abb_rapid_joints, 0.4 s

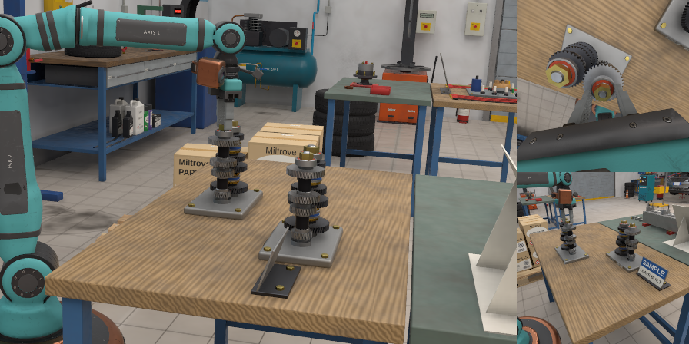R joints -26 -9 102 0 88 169, 509 219 233, 0 0 -100, 60 -80 0, 41. Base. Camera 983 -1557 536, -20 95 -23, 97 22 5
MoveAbsJ [-26.0,-9.4,101.6,0.0,87.8,169.1], vmax, fine, tool0;
g_MoveTo 41.2;
Set_base [0.0,0.0,0.0];

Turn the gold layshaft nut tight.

MoveAbsJ [-26.0,-9.4,101.6,-0.1,87.8,133.9], vmax, fine, tool0;
Set_base [0.1,0.0,0.0];
